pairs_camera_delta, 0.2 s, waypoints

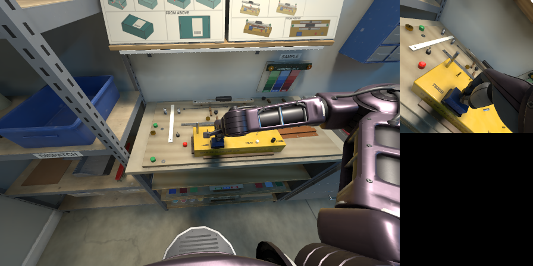R 73 19 542, 0 66 75, -11 -75 66, 0, tips 11 35 104, 18 41 105, 4 41 105, -11 43 102, -23 44 92. Base. Camera 544, 0 -66 -75

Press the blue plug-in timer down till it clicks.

position x=+0 y=+2 z=+2 thumb thumb_x=+2 thumb_y=+2 thumb_z=-1 index index_x=-1 index_y=-1 index_z=+0 middle middle_x=-1 middle_y=+0 middle_z=+0 ring ring_x=+0 ring_y=+1 ring_z=+0 little little_x=+0 little_y=+1 little_z=+0 | base forward=+0 left=+0 turn_left=+0.0
